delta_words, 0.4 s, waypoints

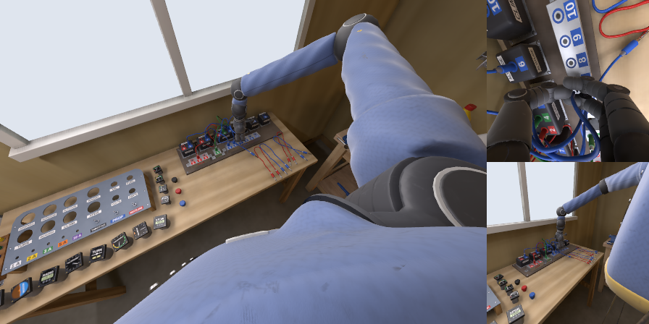R -28 783 712, -3 98 19, 14 20 -97, 0, tips 0 -5 155, 15 1 156, -15 3 157. Base. Head -24 57. Camera 866, 0 84 55, 100 0 0

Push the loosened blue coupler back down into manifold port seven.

R right 1 down 12 near 1 tipaway 0t500514490i500489493m500488492 B500500500 E501500
